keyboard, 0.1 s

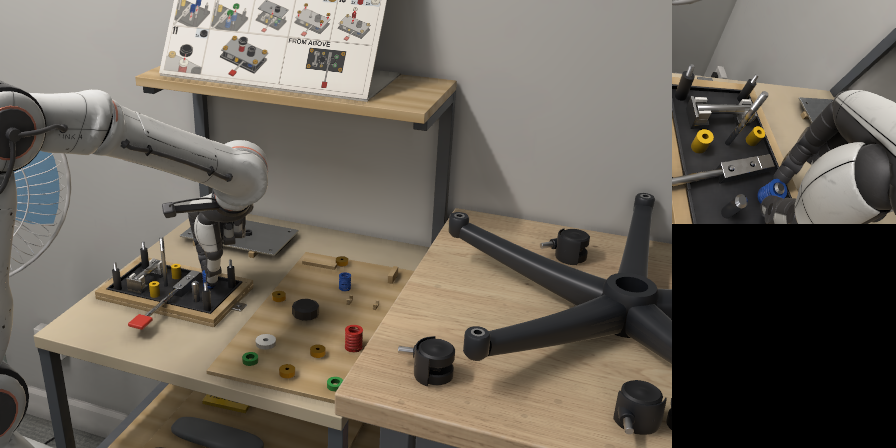R -228 734 1310, -4 100 6, -39 -7 92, 5, tips 23 49 176, 22 87 178, 9 64 89, -15 61 79, -31 60 72. Base. Camera 785, 0 44 90, 100 -1 0

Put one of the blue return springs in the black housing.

> f2 x5
